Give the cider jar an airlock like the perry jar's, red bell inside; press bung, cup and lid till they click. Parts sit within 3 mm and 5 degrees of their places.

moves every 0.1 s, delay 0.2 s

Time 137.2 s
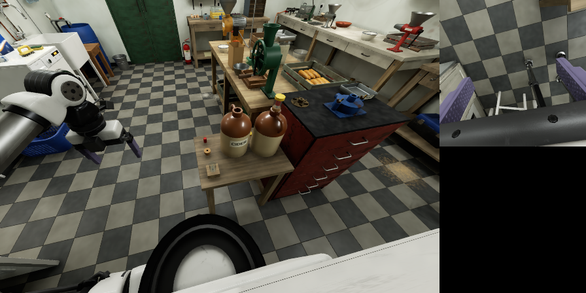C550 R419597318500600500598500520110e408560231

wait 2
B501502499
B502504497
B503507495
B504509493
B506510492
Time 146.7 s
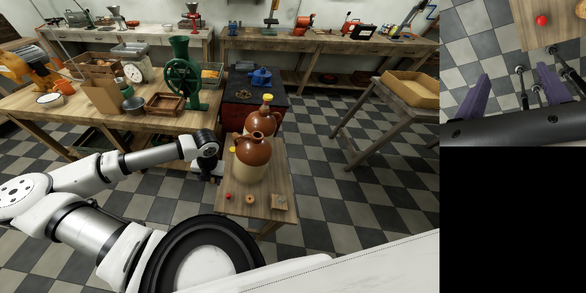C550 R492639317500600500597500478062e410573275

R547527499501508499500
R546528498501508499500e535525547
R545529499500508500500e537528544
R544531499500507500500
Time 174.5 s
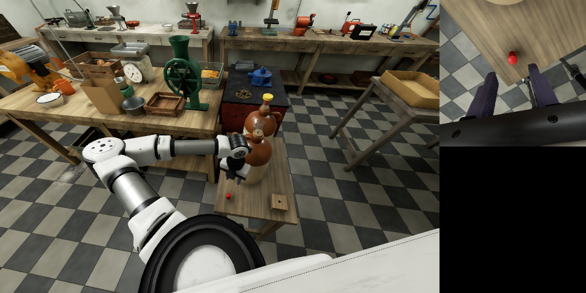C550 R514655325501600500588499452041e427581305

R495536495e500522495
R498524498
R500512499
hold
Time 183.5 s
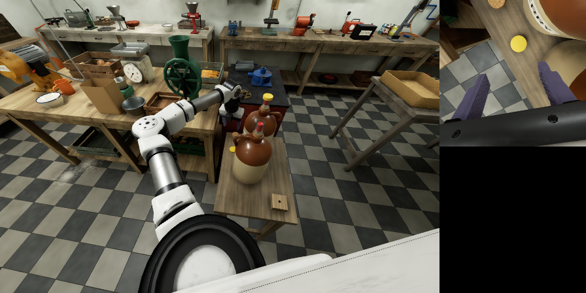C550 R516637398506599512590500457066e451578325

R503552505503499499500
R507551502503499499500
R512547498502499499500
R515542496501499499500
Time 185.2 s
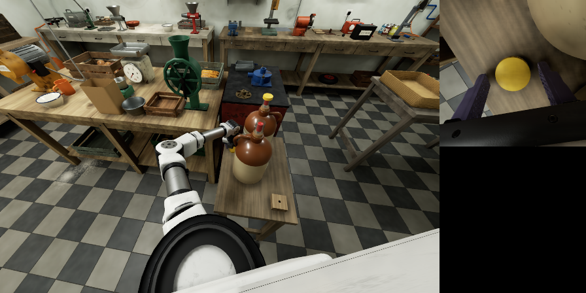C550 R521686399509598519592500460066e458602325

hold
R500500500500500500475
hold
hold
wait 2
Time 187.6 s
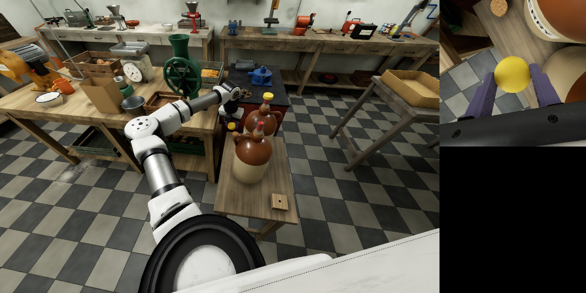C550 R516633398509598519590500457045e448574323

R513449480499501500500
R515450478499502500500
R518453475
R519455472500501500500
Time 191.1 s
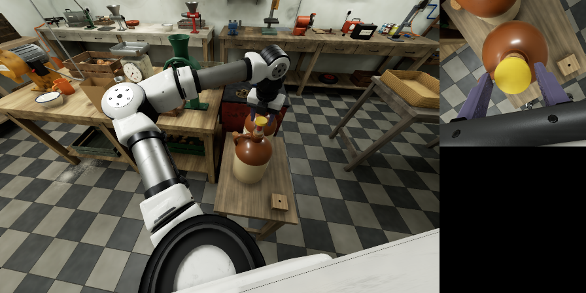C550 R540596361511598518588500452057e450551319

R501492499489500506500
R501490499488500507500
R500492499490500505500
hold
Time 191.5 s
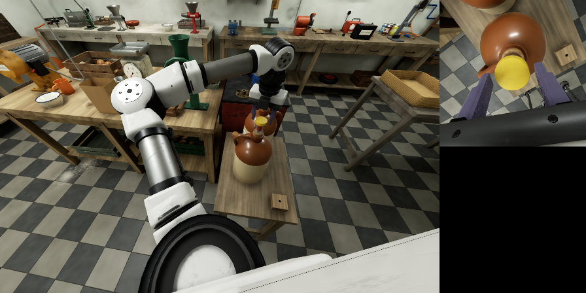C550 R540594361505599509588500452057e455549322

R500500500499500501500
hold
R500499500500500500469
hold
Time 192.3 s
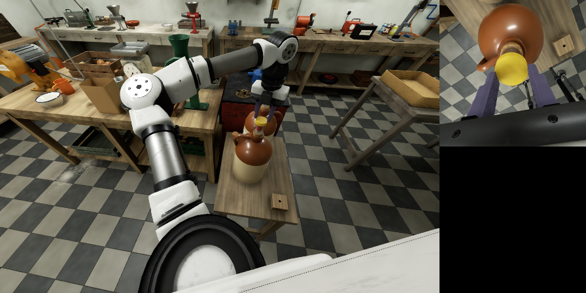C550 R540592361500600500588500452039e459548323

R500502500
R500505500
R500507500
R500508500
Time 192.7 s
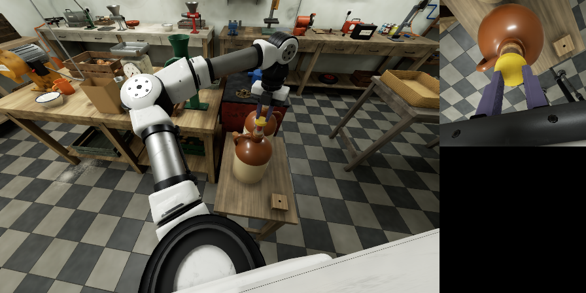C550 R541593360500600500588500452026e459548324

R500510500
R500513501
R499516501
R499518501
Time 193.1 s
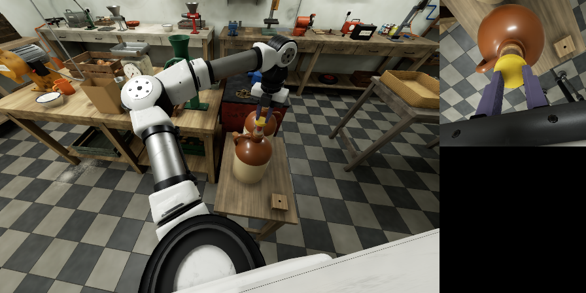C550 R541594361500600501588500452026e459549324

R500519501
hold
hold
R499511501
R499502500499500500540
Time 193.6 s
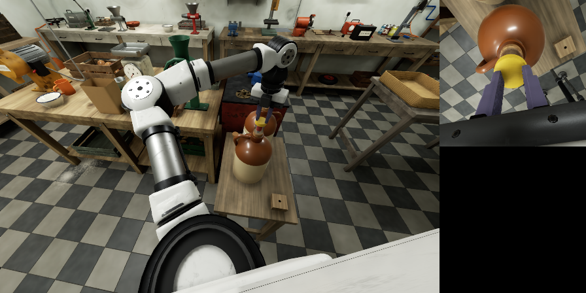C550 R541594361500600501588500452026e459549325

R498486498499500500540
R497470493500500500540
R494464482500500500540
R491471473500500500540
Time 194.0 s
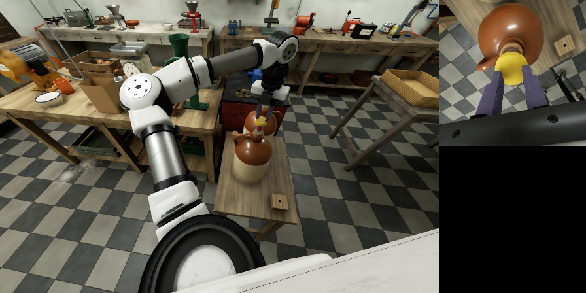C550 R540590360500600500588500452026e459548323

R491482474500500500533
R492490481
R496496490
R499499496
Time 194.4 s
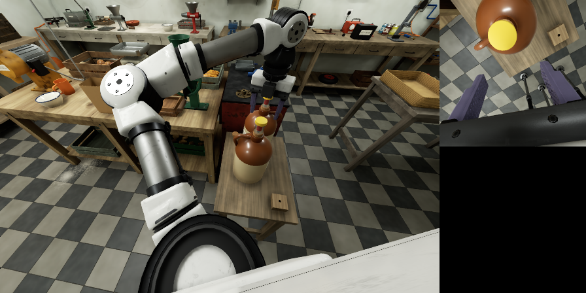C550 R537579350500600501588500452078e455542319

hold
hold
hold
hold
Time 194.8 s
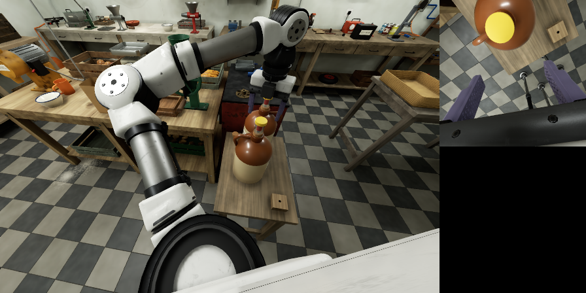C550 R536579348500600501588500452080e454541318

hold
hold
hold
hold
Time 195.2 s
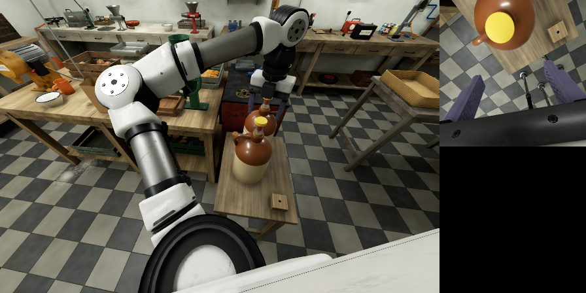C550 R536579349500600500588500452080e454541318

hold
hold
hold
hold
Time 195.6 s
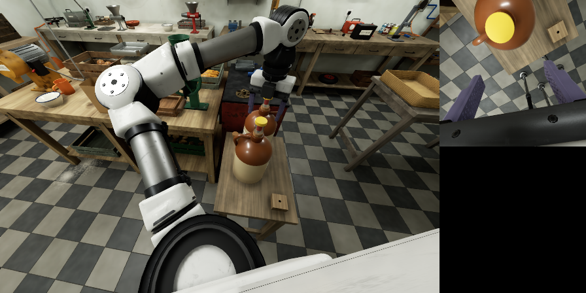C550 R536579349500600500588500452080e454542318

done
